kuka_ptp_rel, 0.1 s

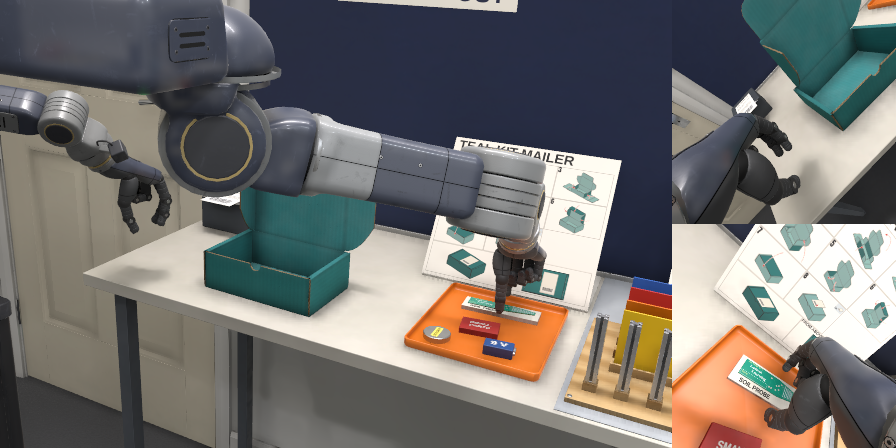R joints 50 78 -102 51 90 -36 -2, 653 -396 835, 0 0 -100, 100 6 0, 36, tips 15 12 124, 15 82 125, 6 44 75, -10 40 67, -21 39 60. L joints 71 82 -107 123 41 -51 53, 442 201 914, 9 -1 -100, -96 26 -9, 34, tips 15 -22 125, 24 -71 125, 6 -71 125, -10 -40 66, -21 -39 60. Torso joints 572. Base. Camera -469 -616 1344, 85 41 -33, 45 -89 5

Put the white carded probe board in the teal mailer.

R: PTP_REL {A1 -0.31, A2 -0.26, A3 -0.57, A4 -0.72, A5 1.03, A6 0.52, A7 -0.89}
R: GRIP(34.7)
L: PTP_REL {A1 -0.01, A2 -0.03, A3 -0.01, A4 0.02, A5 -0.06, A6 -0.03, A7 0.03}
L: GRIP(33.6)
